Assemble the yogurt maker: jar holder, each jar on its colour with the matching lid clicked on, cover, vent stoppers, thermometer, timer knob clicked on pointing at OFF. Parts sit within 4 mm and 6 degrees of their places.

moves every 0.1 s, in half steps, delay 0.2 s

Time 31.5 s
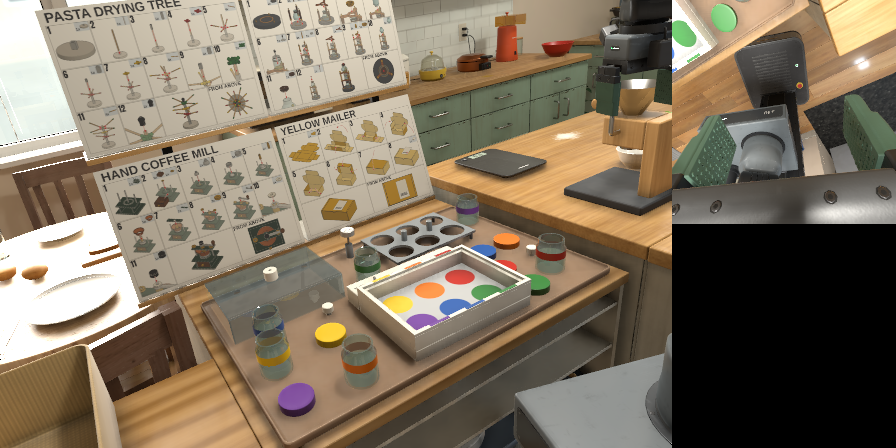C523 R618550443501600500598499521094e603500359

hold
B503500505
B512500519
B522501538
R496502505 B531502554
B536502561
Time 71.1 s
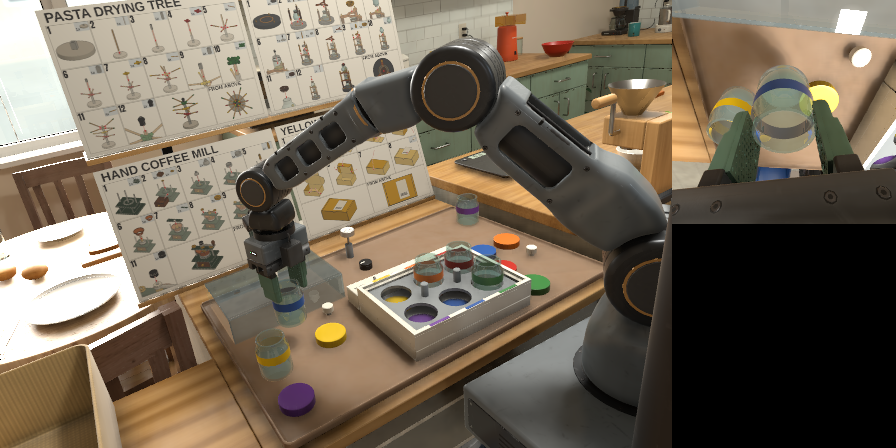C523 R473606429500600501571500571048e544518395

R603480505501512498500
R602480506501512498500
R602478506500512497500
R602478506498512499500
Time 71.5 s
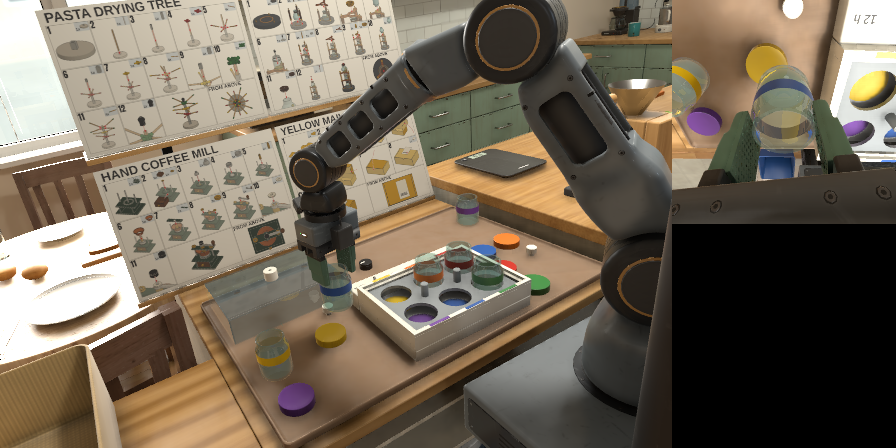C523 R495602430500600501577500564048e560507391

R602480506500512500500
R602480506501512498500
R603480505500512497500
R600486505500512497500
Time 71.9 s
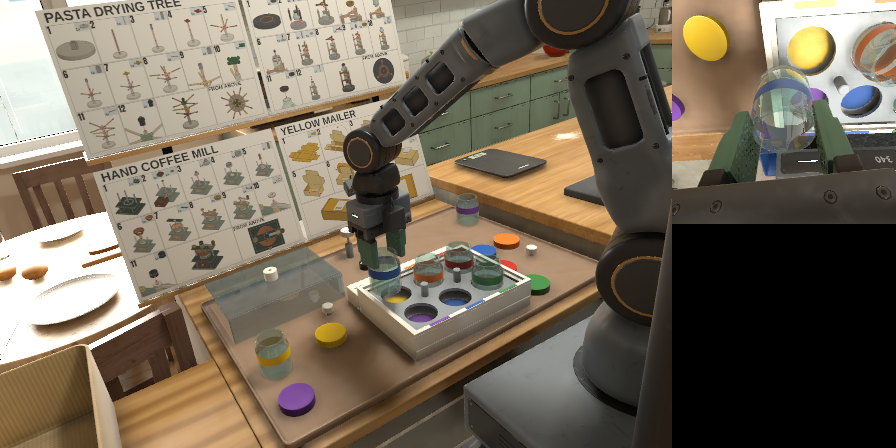C523 R517597431500600501582500557048e575501384

R587510505501510498500
R575534505500510500500
R546550503
R519550502
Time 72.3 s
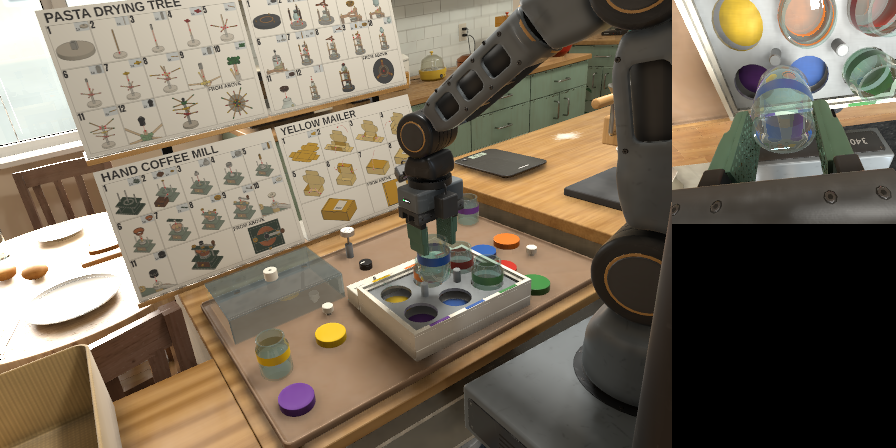C523 R539599432500600500587500549048e584500379

R504530501501500498500
R503510500
hold
hold
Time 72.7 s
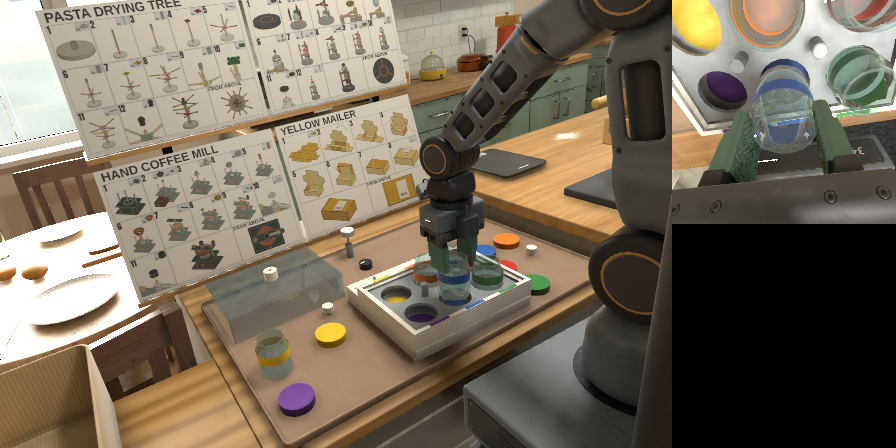C523 R542606432500600501588499548048e582500382

R499504502
R499512502
R499522502
R500528500
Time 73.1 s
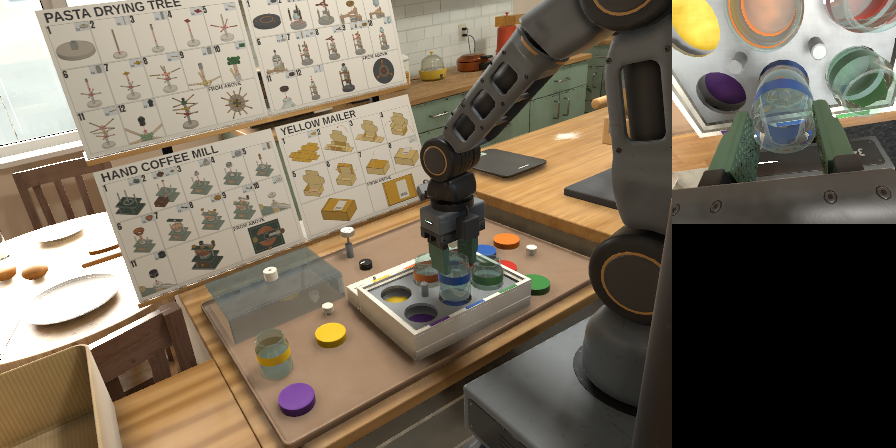C523 R542606432500600501588499548048e581500383

R501530498
R501526498
R500514500
hold
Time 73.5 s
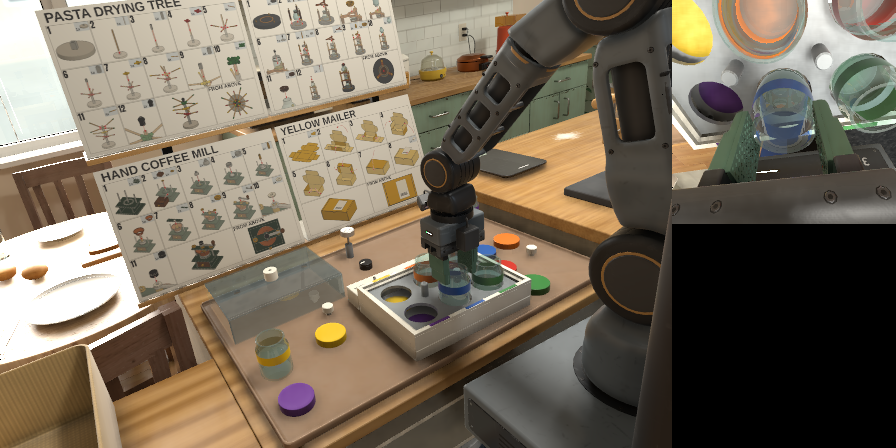C523 R542613432500600501588499548048e578501386

hold
R502500501500500500510
hold
hold
hold
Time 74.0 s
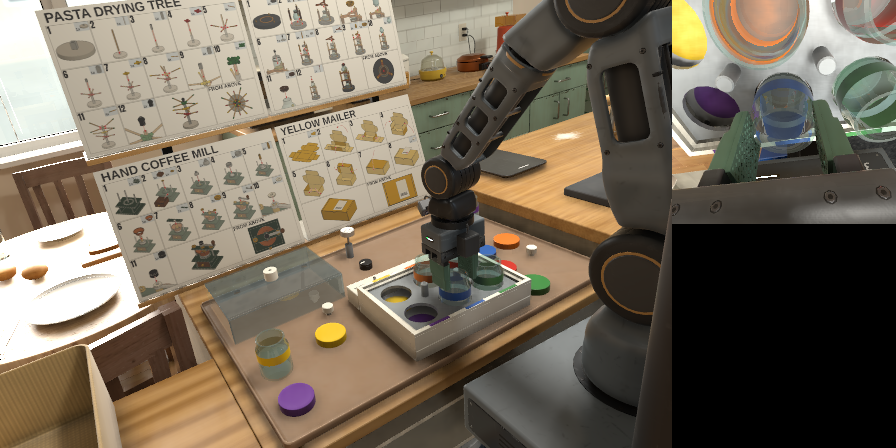C523 R542614432500600501588499548048e578501387

hold
hold
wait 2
R494478498
R485456496500498500506
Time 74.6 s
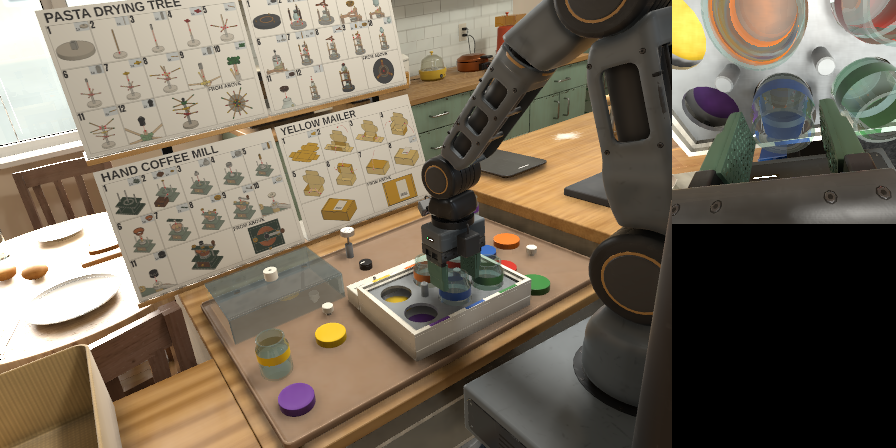C523 R542613432500600501588499548058e578501387

R457454487500494500500
R425468479500492500500
R406484474498490499500
R404500470498488499500
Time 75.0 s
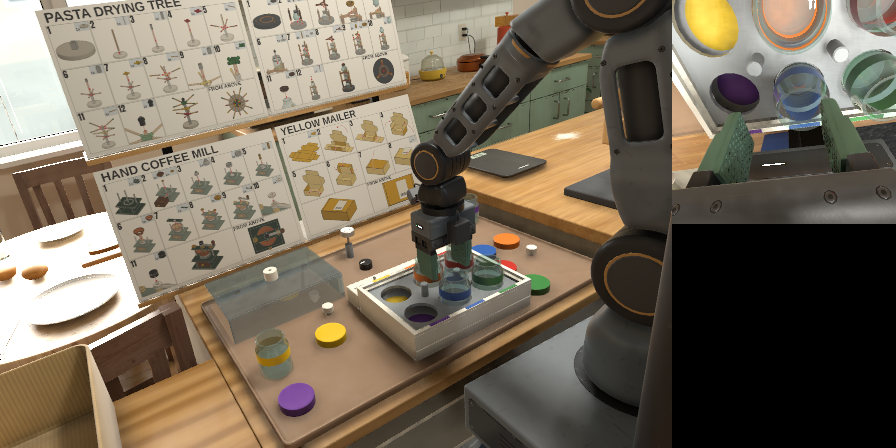C523 R532605430500600501586499551064e578501383

R404506470499486502500
R401506470499486502500
R400506472499488502500
R403508472499488502500
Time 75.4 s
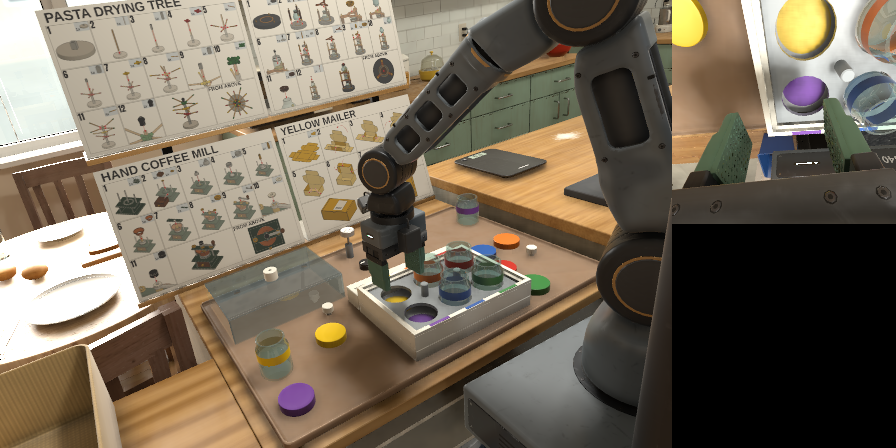C523 R511605423501600501580499559064e567504386

R401508470499488502500
R401508470499488502500
R400506472499488502500
R400506472500488500500
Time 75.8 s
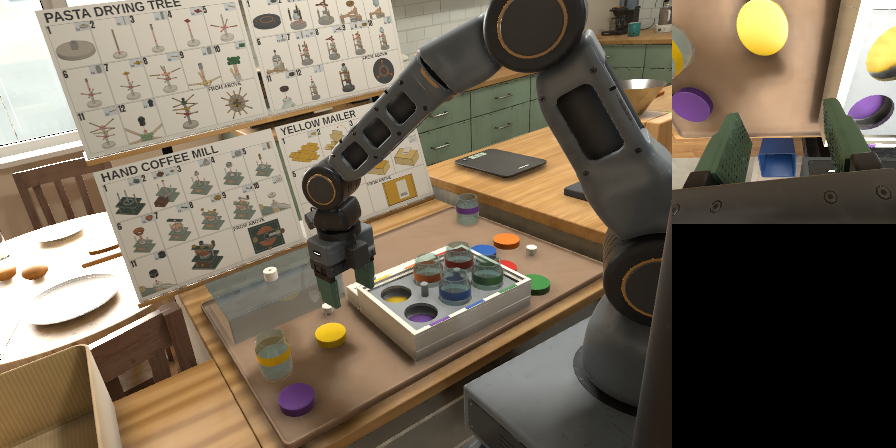C523 R490607417501600500575499566064e554509388

R403508472502488501500
R405512471500488503500
R423516478499490502500
R446520485499492502500
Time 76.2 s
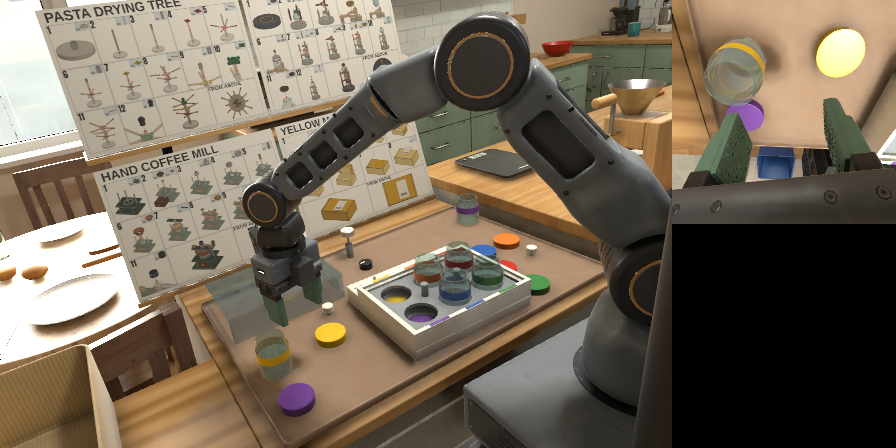C523 R469608411500600501569499573064e540518388

R473514492
R491506498
hold
hold
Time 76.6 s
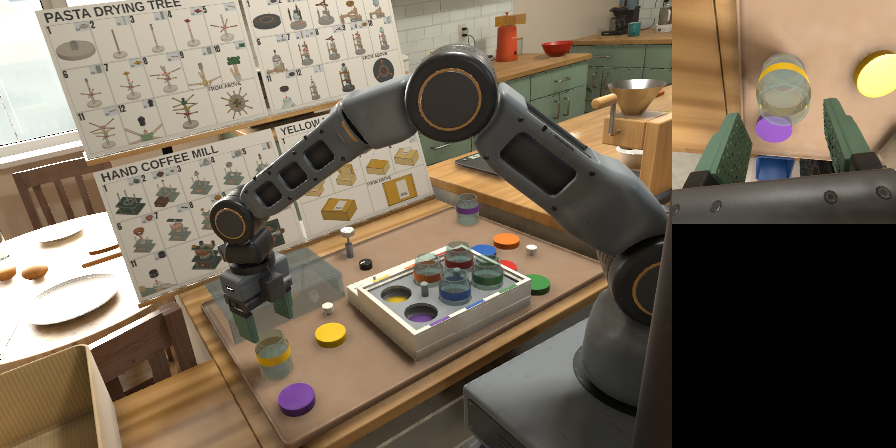C523 R461611409500600500566500575064e535523388

R500516500
R500532500
R500538500
R500534500
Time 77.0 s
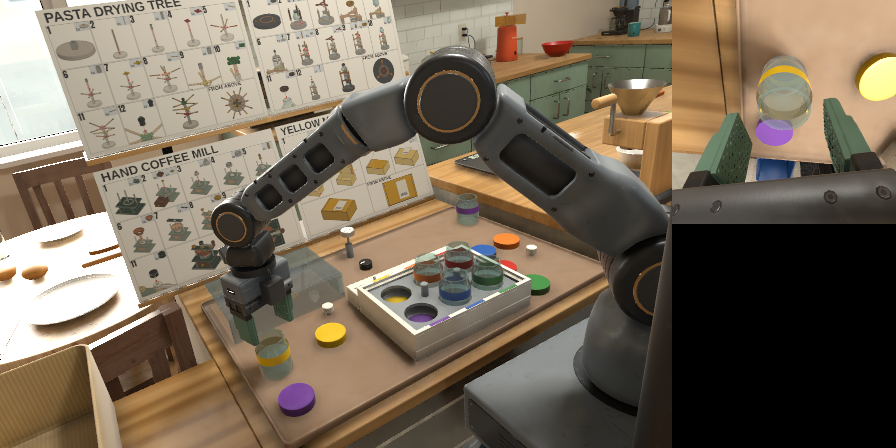C523 R461614409500600500566500575064e534525388

R500520500
hold
hold
R502500501500500500480
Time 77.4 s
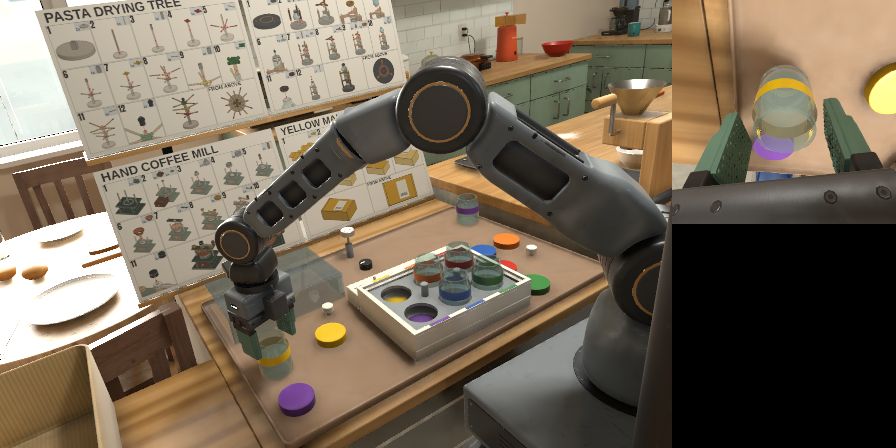C523 R461619409500600500566500575064e532526389

hold
hold
hold
hold
hold
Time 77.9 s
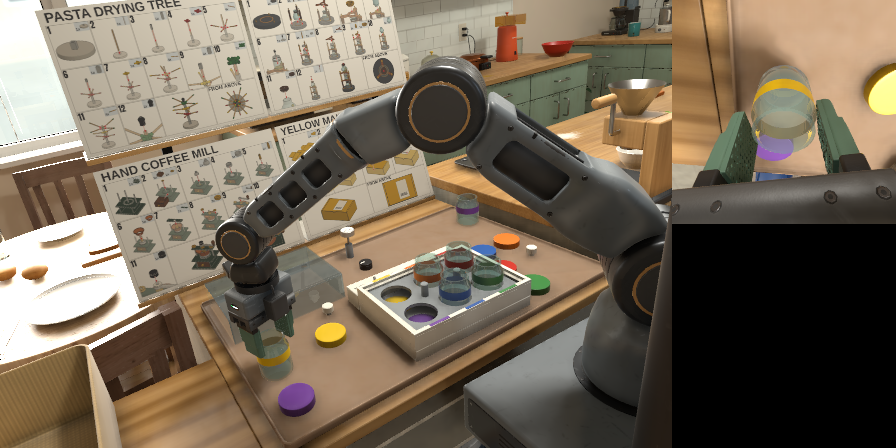C523 R461619409500600500566500575048e532526389

R500498500500500500494
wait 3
R505472504
R517448511500502500500
R546442526500508500500
R575448541500514500500
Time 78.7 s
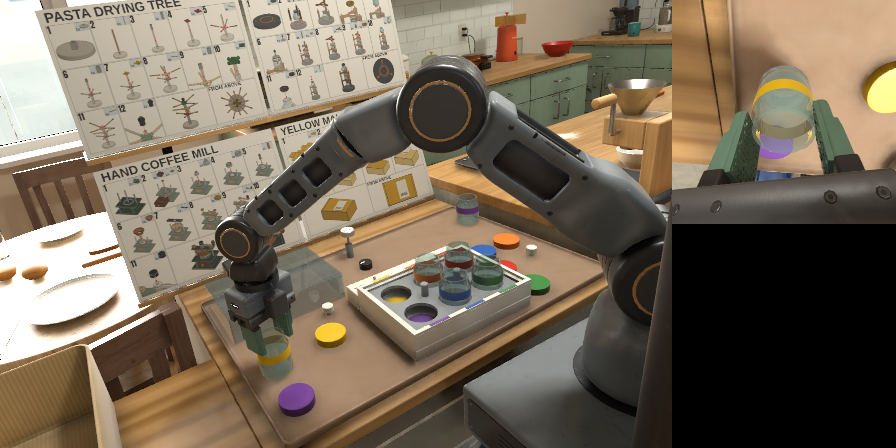C523 R463614410500600500566500575048e535523388

R590460551500516500500
R595470554498518499500
R596478556500518497500
R596478556501518498500
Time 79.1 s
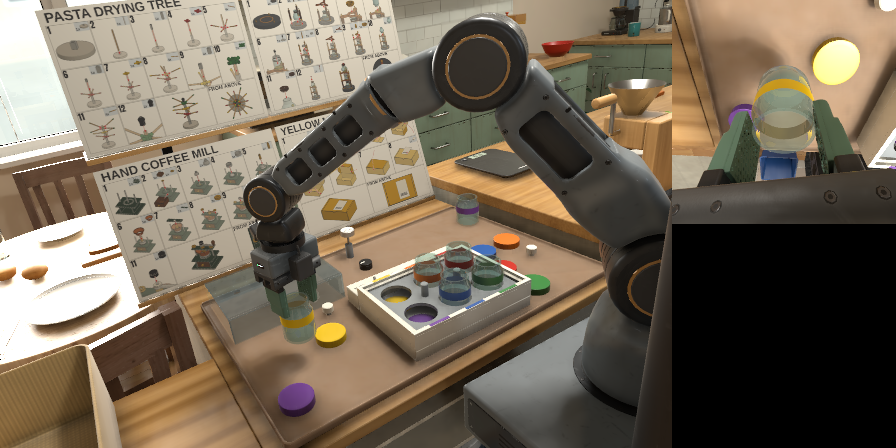C523 R478605418499600500573501568048e549513390

R596478556501518498500
R598478557501518498500
R596488556500518500500
R590500551500516500500
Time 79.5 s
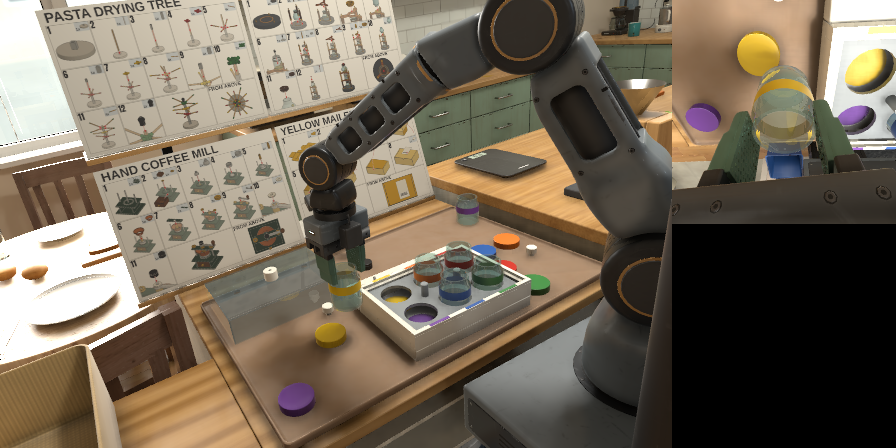C523 R499601430500600500582500557048e562506391

R564524538501512498500
R532540520501506498500
R512532507
hold
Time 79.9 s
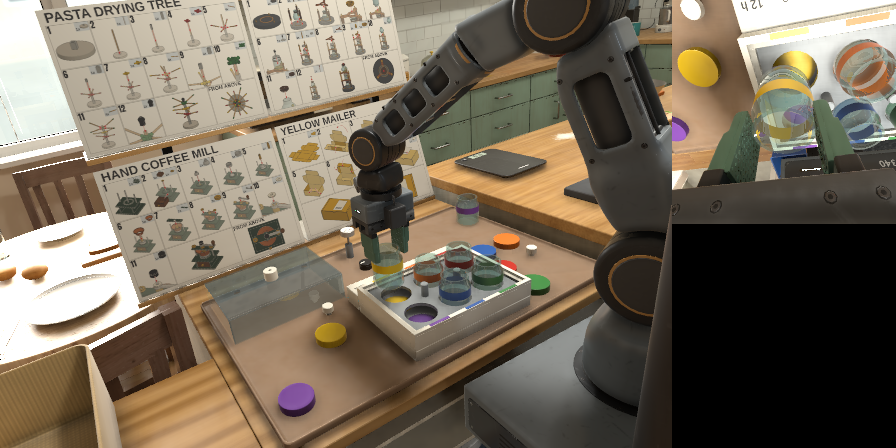C523 R515603440500600500588500548048e567505393

hold
hold
R499506502
R502514501
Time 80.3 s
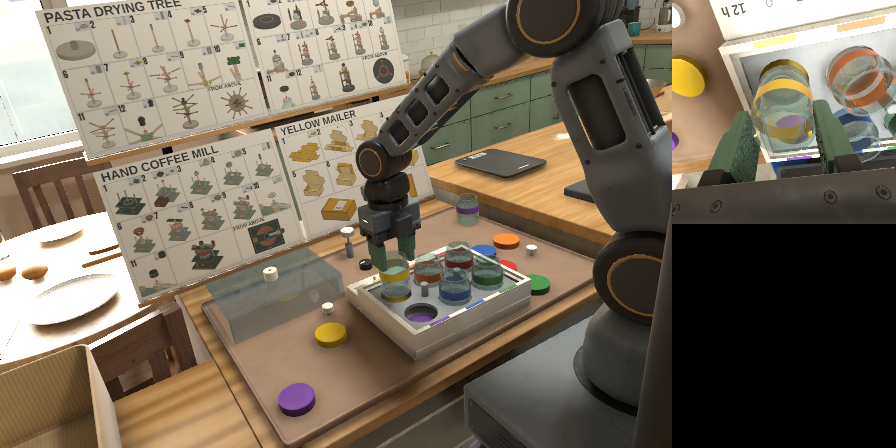C523 R516605440500600501588500548048e567505393

R502522501
R500530500
R500530500
R500526500
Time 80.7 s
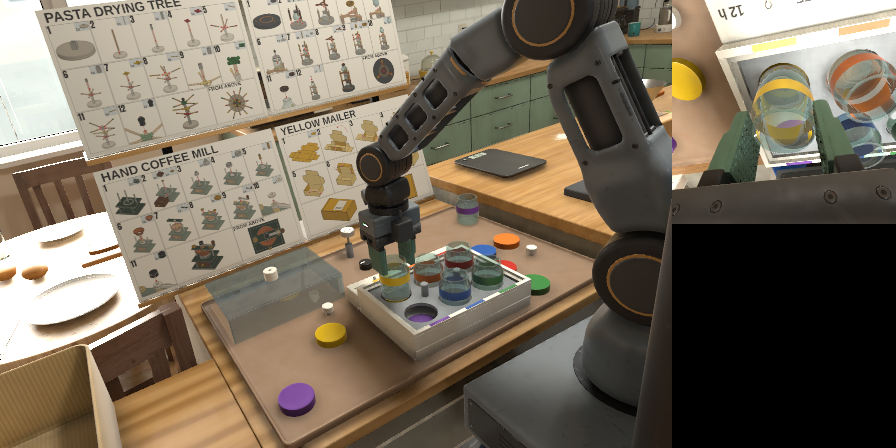C523 R516609440500600500588500548048e565507395

R500514500
hold
hold
R500500500500500500510
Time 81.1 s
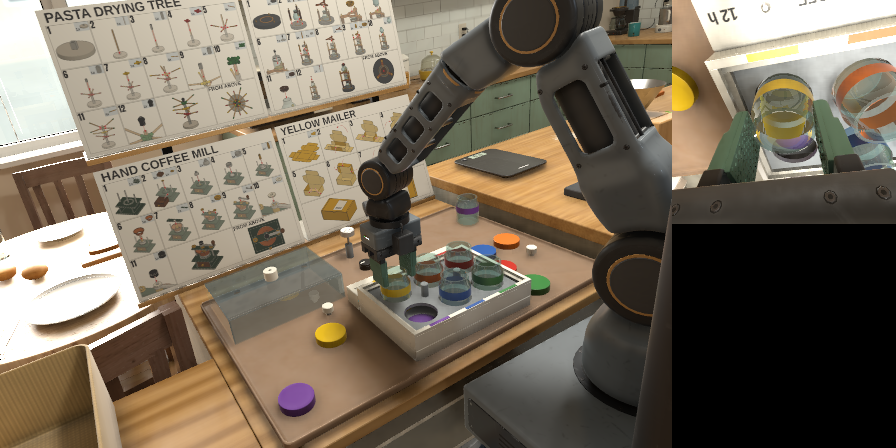C523 R516614440500600501588500548048e563508396

R500500500500500500509
hold
hold
hold
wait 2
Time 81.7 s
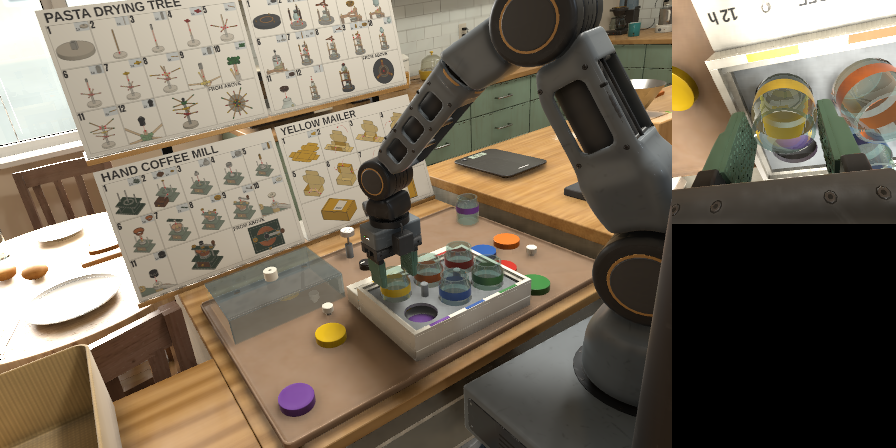C523 R516614440500600501588500548057e563508396

hold
R505474507500502500500
R511450519500504500507
R528452548502510501500
R546470577503518500500
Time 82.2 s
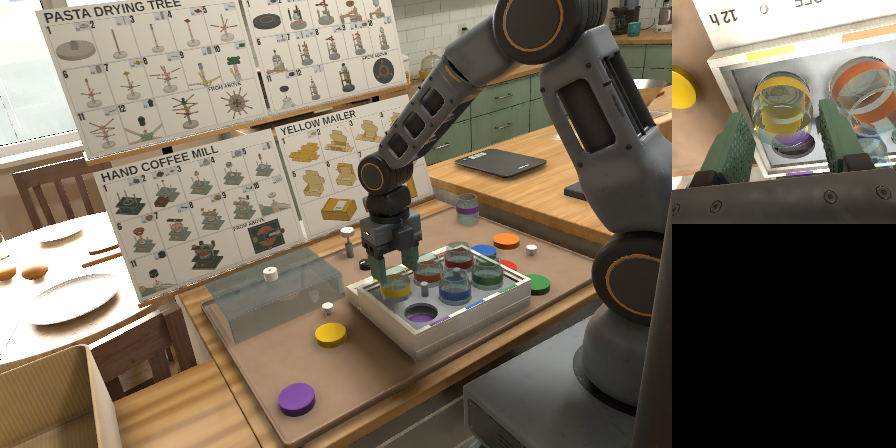C523 R517608442500600501588500547057e566506395

R555488595501522498500
R557502596503520500500
R559506600503520500500
R559506600503522500500
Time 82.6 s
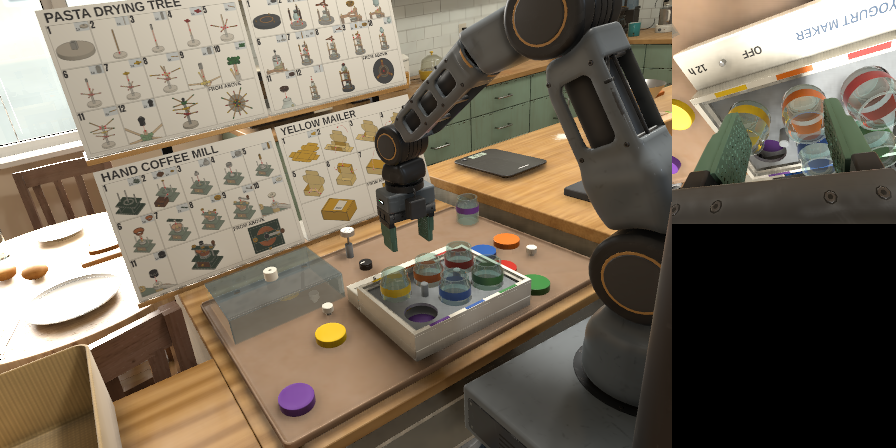C523 R528605461500600502594500534064e569508401

R558506597503522500500
R558506597504522501500
R559504600504522501500
R557506599503520500500
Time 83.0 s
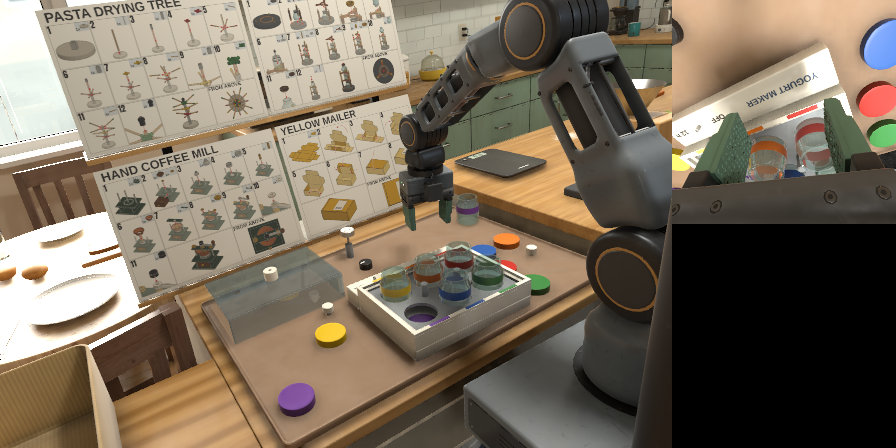C523 R543606485500600504599500516064e571513413

R558506597504520498500
R558506597504522498500
R559506600504522501500
R557506599504520501500
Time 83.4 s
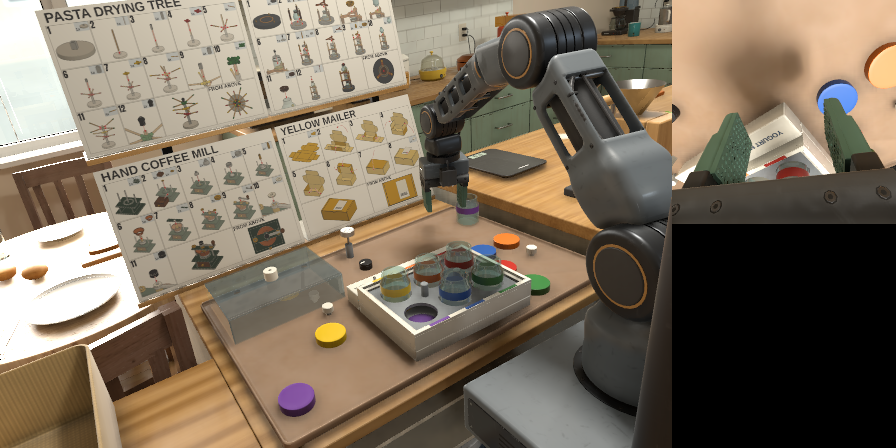C523 R554607503501600506600499502064e574522426

R558506597503520500500
R557508596503522500500
R545516579503518500500
R532520556503512500500
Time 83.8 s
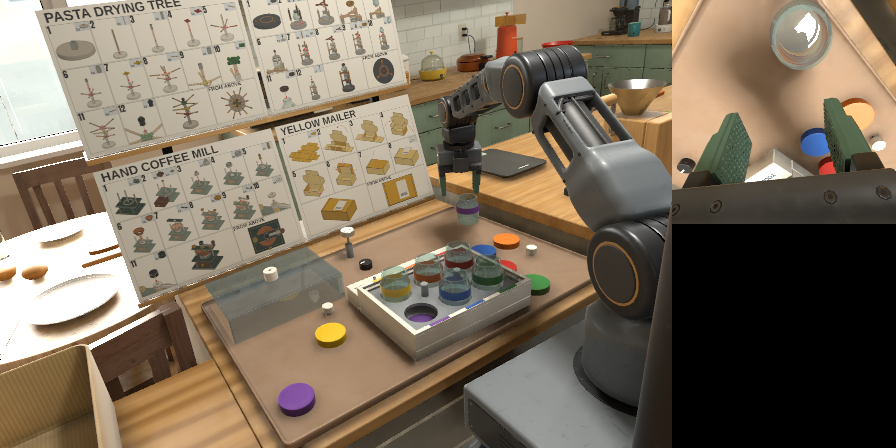C523 R567608524501600507599500486064e579538439

R516514531503506500500
hold
hold
hold
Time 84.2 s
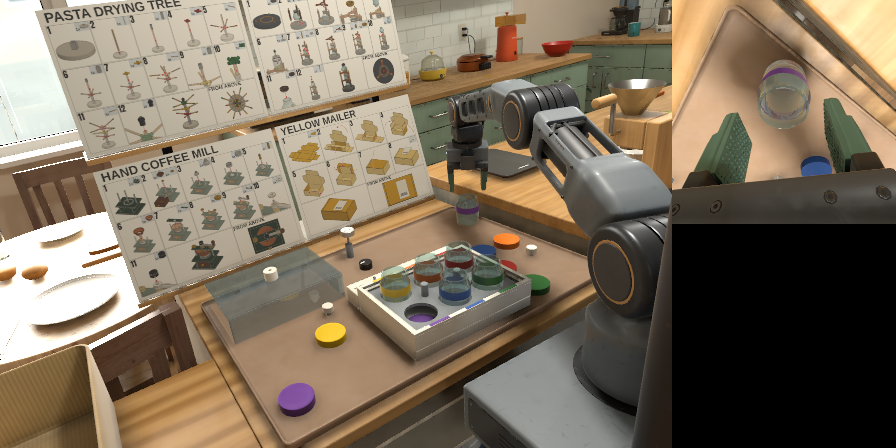C523 R571611532502600508598500480064e581548445

hold
hold
R500518503
R499534504
R499540504
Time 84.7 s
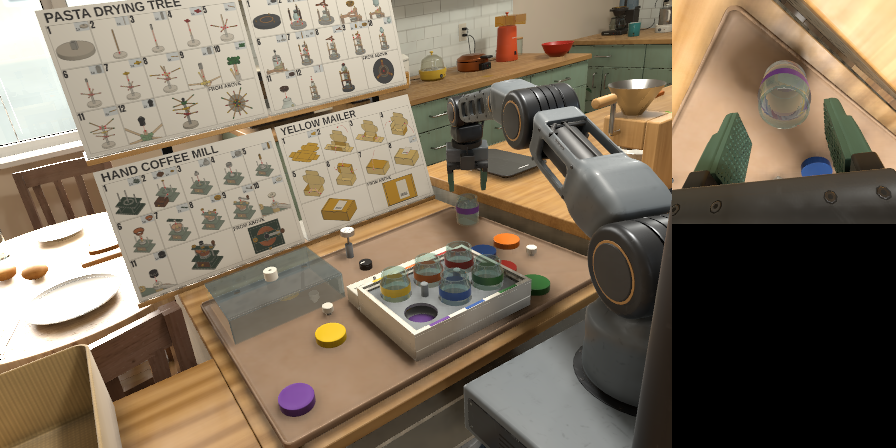C523 R571611532502600509598500480064e580549445

R499534502
R500520500
hold
hold
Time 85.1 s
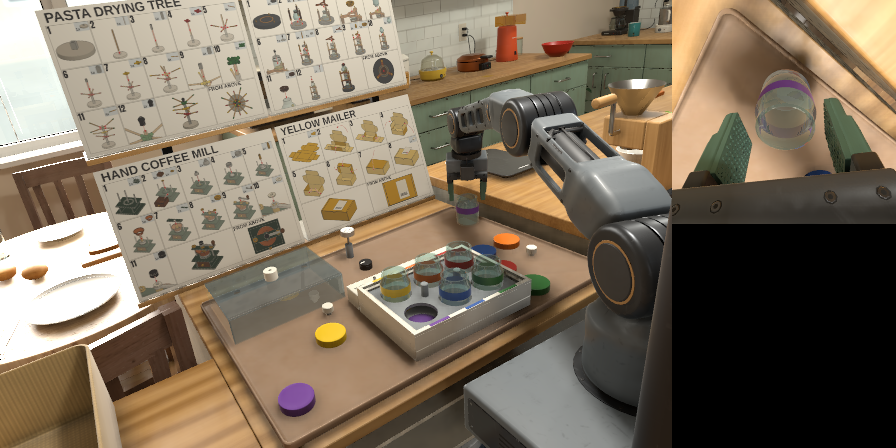C523 R571619533502600508598500480064e580552446

R500498500500500500480
hold
hold
hold
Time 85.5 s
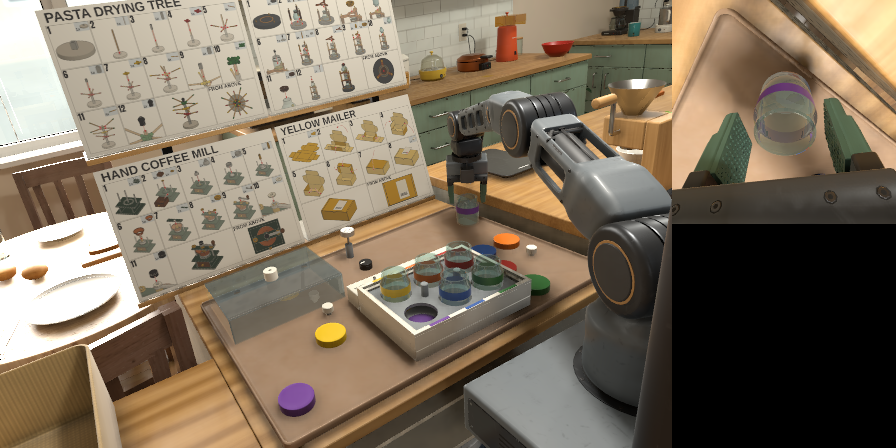C523 R571619533502600508598500480064e580552446

hold
hold
hold
R500500500500500500495
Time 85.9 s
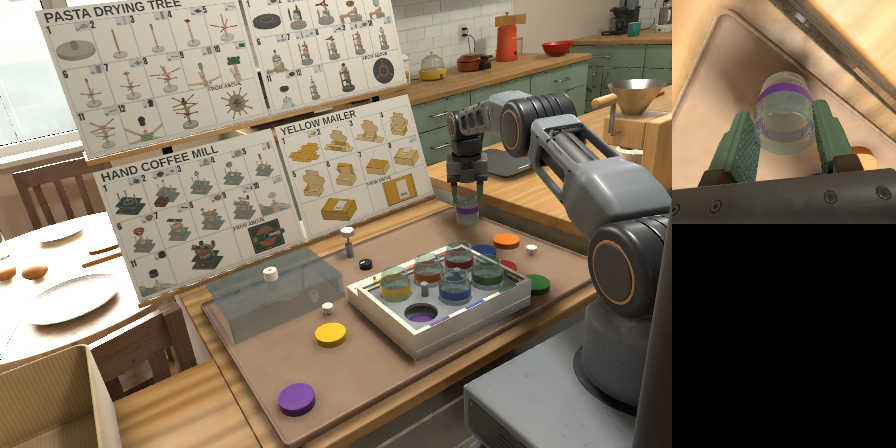C523 R571619533502600508598500480047e580552446

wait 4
R501500498
hold
hold
hold
R498474496
R495448491500498500500
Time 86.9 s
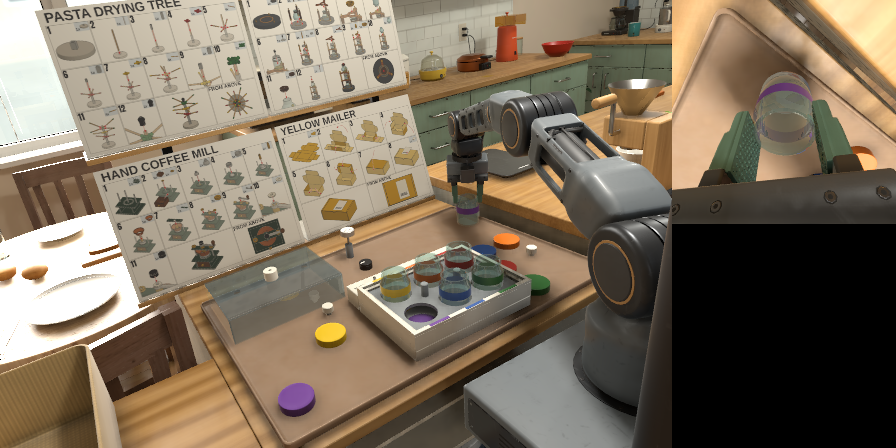C523 R571619532502600508598500480047e580552446

R486430469500494500500
R478428447500490500500
R470442425500484500500
R461464411500482500500
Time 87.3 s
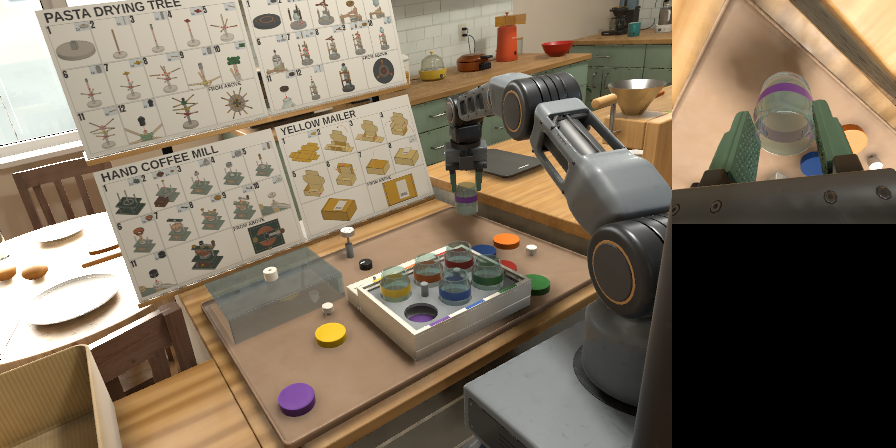C523 R568606526501600509599500485047e580538440

R459476404500480500500
R459478404498480499500
R459478404498480499500
R459480404497480500500
